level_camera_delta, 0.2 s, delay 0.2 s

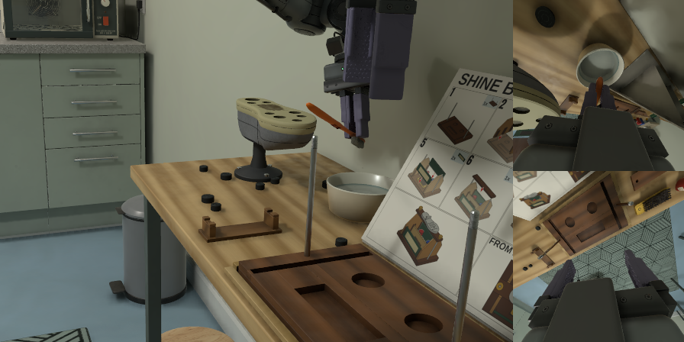R 113 76 589, 0 100 0, 8 0 -100, 94. L 183 229 1045, 7 93 -37, 77 -29 -57, 12. Base. Camera 367, 1 28 96, 100 -4 0

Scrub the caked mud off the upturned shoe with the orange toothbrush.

R500500500500500500500 L445451538524521493489 B500500500
